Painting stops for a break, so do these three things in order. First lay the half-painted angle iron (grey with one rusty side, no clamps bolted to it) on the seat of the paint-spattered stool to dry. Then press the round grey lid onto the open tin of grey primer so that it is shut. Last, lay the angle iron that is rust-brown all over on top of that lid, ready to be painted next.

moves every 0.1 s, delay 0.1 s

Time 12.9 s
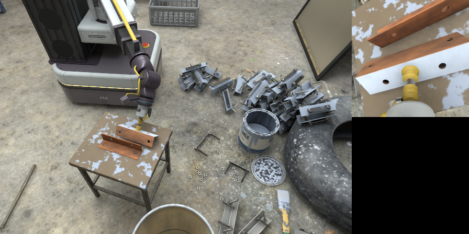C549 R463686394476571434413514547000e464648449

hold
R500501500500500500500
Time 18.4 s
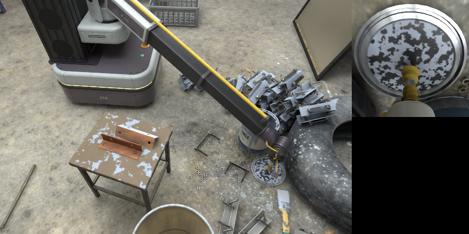C549 R609769398500600500400500504000e591712413

R500507500
R500505500
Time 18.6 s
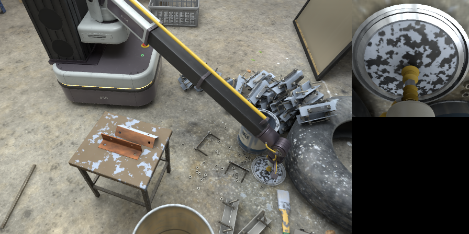C549 R609770398500600500400500504000e591713413

R500503500
hold
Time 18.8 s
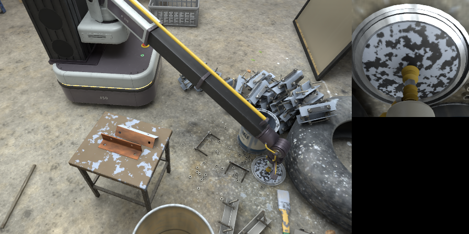C549 R609771398500600500400500504000e591714413

hold
R499499499
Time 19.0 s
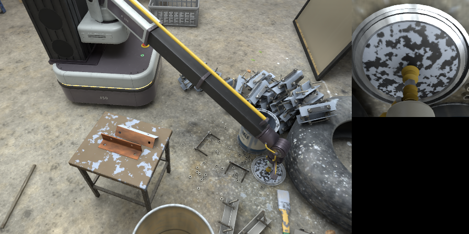C549 R609771398500600500400500504000e591714413

R498497499
R497494498
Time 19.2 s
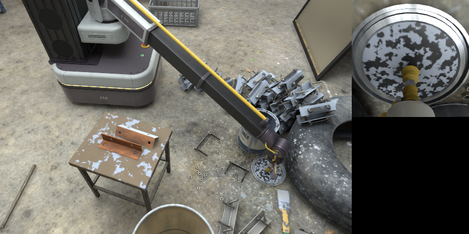C549 R609771398500600500400500504000e591713413

R495491498
R493488496
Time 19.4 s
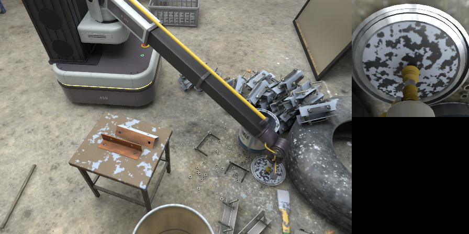C549 R608769397500600500400500504000e590712412

R491483495
R490474495
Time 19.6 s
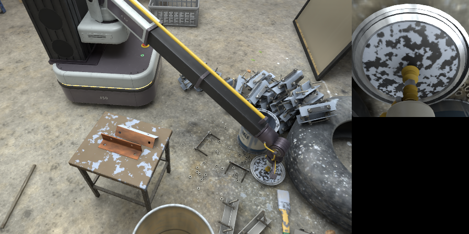C549 R606766396501600500400501504000e588709411

R489466495
R493455497
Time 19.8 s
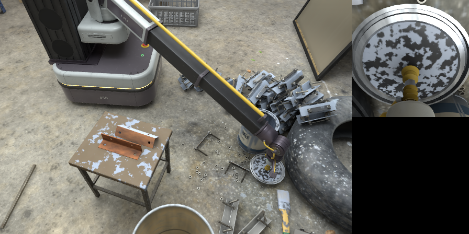C549 R604759395501600500400501504000e586703411

R497447498
R500443500500501501500
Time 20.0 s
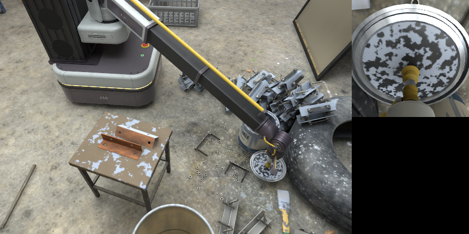C549 R603749395501600500400501504000e585693411

R500443501
R500445505500500500500
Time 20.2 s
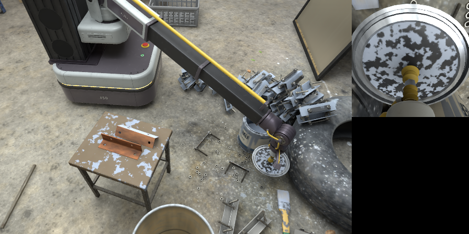C549 R603737395500600500400500505000e585683411

R499448511
R498461527500498500500
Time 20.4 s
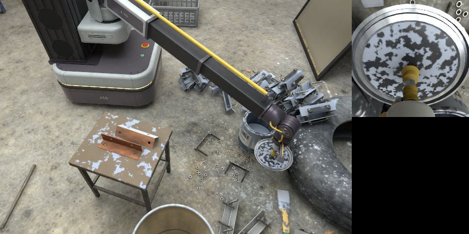C549 R603727397500600500400500504000e585673413

R497476543500497500500
R497491554500496500500
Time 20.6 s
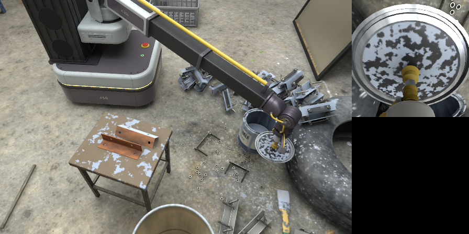C549 R603721405500600500400500502000e584668421

R497498556500496500500
R497502557500495500500
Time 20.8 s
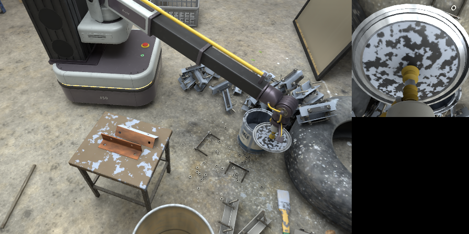C549 R602720416500600500400500499000e582667431

R497502556500495500500
R497505549500496500500
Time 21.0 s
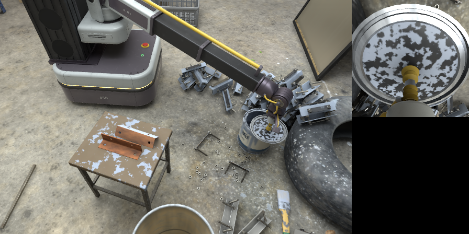C549 R601721428500600500400500495000e581668442

R497507541501496500500
R498511528
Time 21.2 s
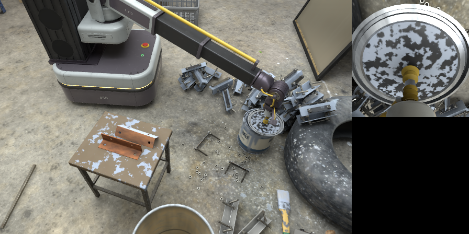C549 R600722437500600500400500493000e580669450

R499514517500498500500
R500515509
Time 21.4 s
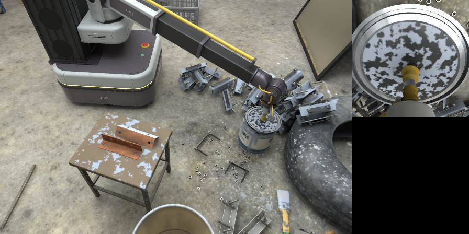C549 R600725440500600500400500492000e580671453

R500512504
R500508501
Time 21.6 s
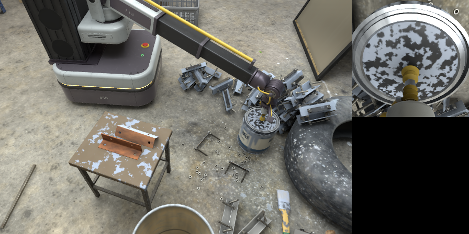C549 R600728441500600500400500491000e580674455

R500505500
R500503500
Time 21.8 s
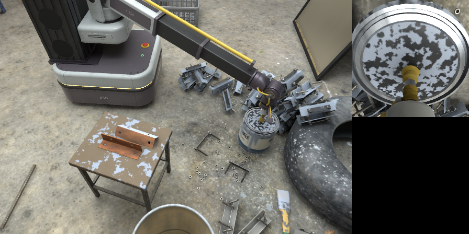C549 R600729441500600500400500491000e580675455

hold
hold
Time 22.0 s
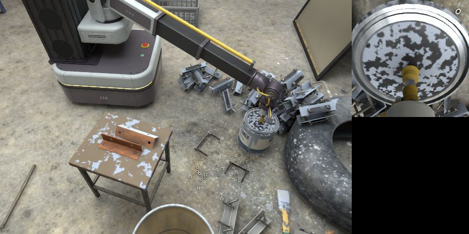C549 R600729441500600500400500491000e580675455

hold
R500502500
R500504500
R500506500
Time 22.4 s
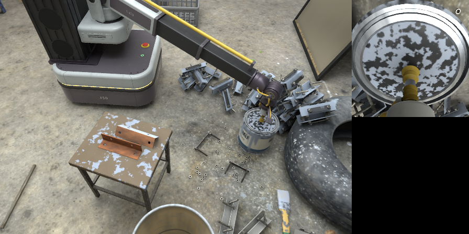C549 R600730441500600500400500491000e580675455

R500509500
R500512500
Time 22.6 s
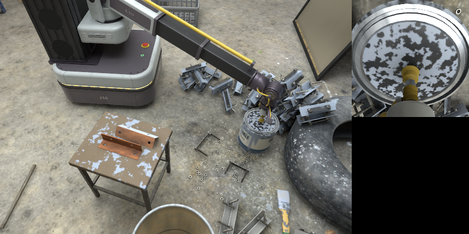C549 R600730441500600500400500491000e580676455

R500516500
R500518500
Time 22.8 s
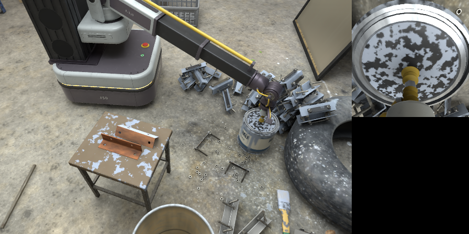C549 R600731441500600500400500491000e580677455

R500518500
R500519500
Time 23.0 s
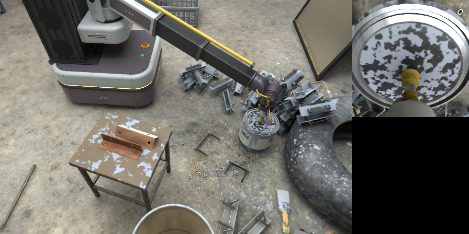C549 R600732441500600500400500491000e580678454

R500519500
R500520500
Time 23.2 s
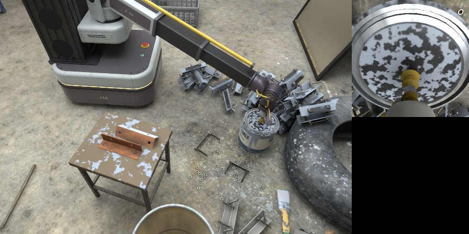C549 R600732441501600499400501491000e580678454

R500518500
R500513501
R500506501
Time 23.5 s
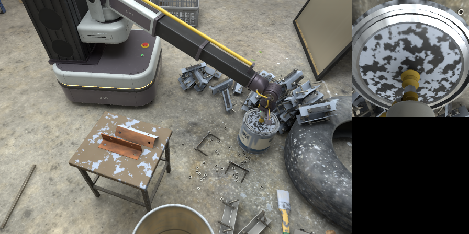C549 R600732441500600499400500491000e580678455

R500502500
R500498500
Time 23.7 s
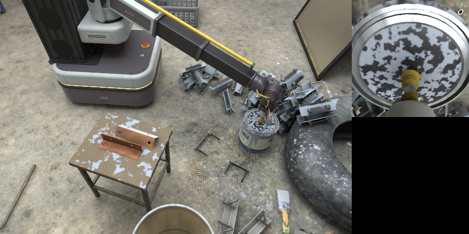C549 R600732441500600500400500491000e580678454

hold
R500498500
hold
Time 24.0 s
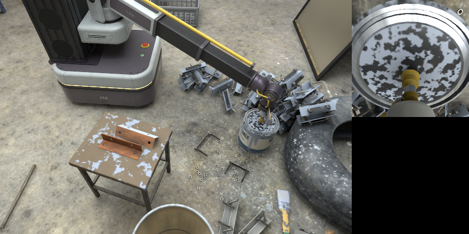C549 R600732441500600500400500491000e580677454

hold
R500499500500500500530
hold
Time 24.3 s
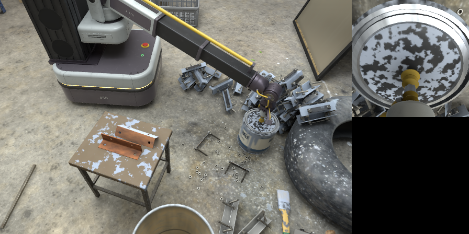C549 R600732441500600500400500491000e580677454

hold
hold
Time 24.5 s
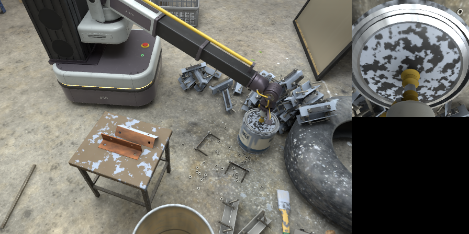C549 R600731441500600500400500491040e580677454

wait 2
R500497500
R499490500
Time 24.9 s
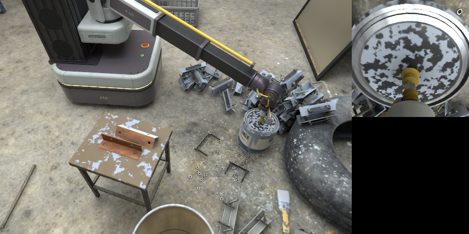C549 R600731441500600500400500491040e580676454

R497478499499500499500
R494465498498500498500
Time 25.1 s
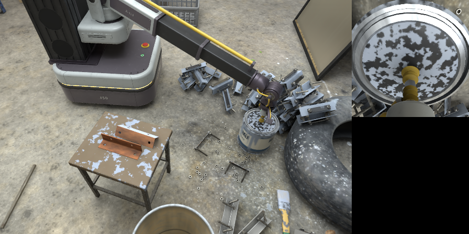C549 R600728441500600500400500491040e579673455

R484457493496500495500
R469458488492500491500
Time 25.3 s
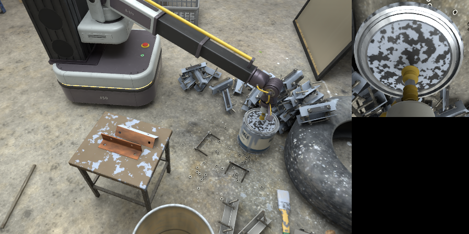C549 R598721441502600498400502491040e575665455

R456463482488500488500
R447471478486500486500
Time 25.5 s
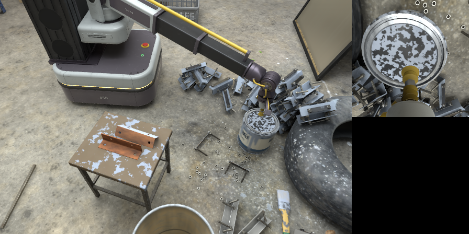C549 R591712438509599492401508491040e563659456

R444476476485500486500
R443478476486501487500
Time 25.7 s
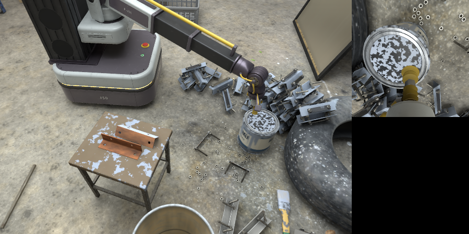C549 R580707433519597482402517490040e548655457

R442479476488502489500
R443479477490503491500
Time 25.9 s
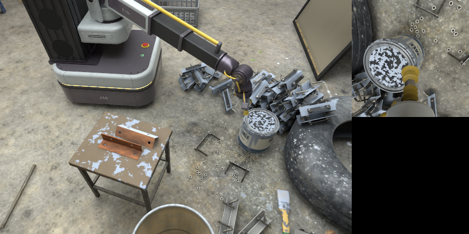C549 R569702428527592473404525488040e534653457

R443479477491504493500
R443479476492504494500
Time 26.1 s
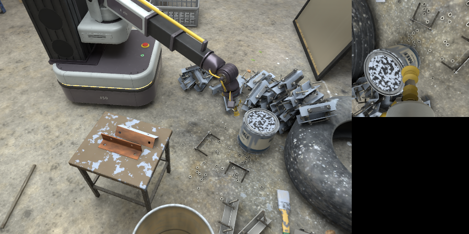C549 R557698423532589467405530489040e521650456

R443480476494504496500
R443480476495505498500
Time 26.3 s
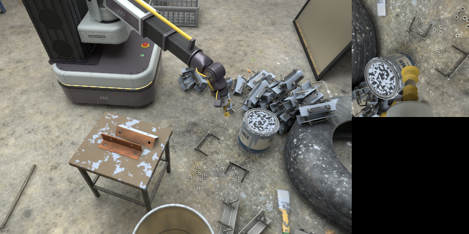C549 R546694418535585461406533490040e510648454

R443479476497505500500
R443478476497505501500
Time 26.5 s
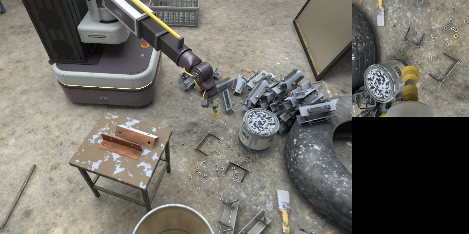C549 R534690413534584458406534492040e500645452

R443479476499505502500
R443480477500505503500
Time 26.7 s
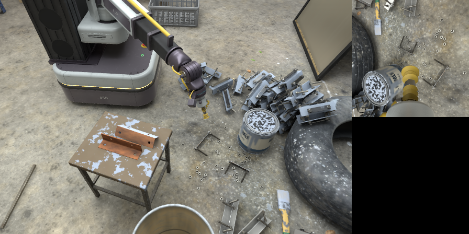C549 R523685408532583455406533494040e491641449

R443479477502505503500
R442479477503505504500
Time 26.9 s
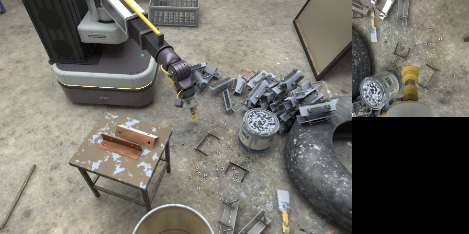C549 R511681404529584455405531498040e482637445

R443479476505505504500
R444479476507505504500
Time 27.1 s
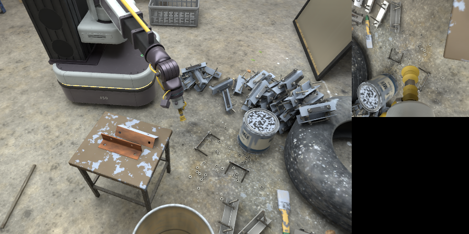C549 R499677399525586456404529502040e474633441

R444479476510505505500
R443480476512505506500
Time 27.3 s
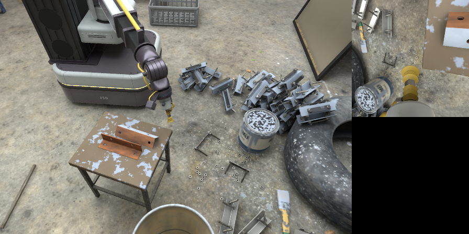C549 R488672394522589460404526507040e466628434

R442479476514504507500
R443479476516504508500
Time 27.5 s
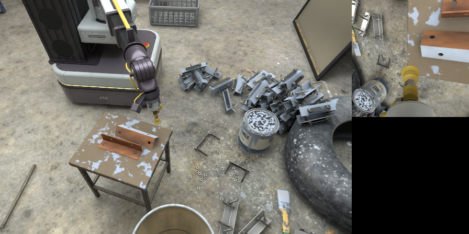C549 R477668389517593468403521512040e458622426

R444482476518503509500
R443489476519503509500
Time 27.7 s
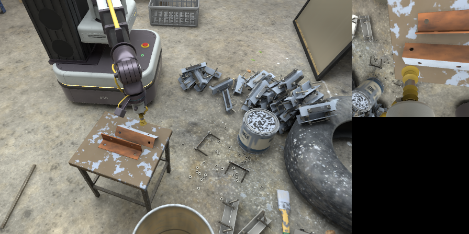C549 R465664384511597478402514516040e452618416

R451504480517502508500
R468524487512502506500
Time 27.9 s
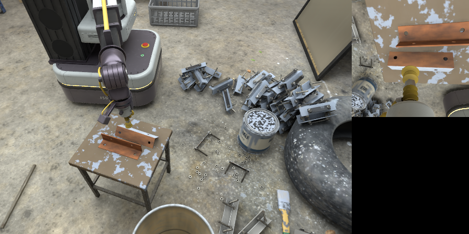C549 R454662379504600491402506519040e445616405

R484533493507501503500
R493530497
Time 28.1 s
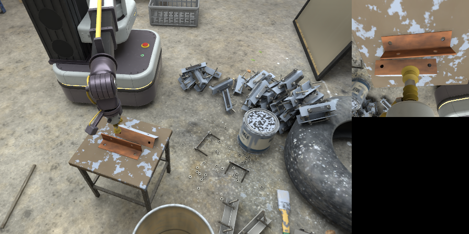C549 R448668377501600499402501521040e443622401

R498519500
R500508500
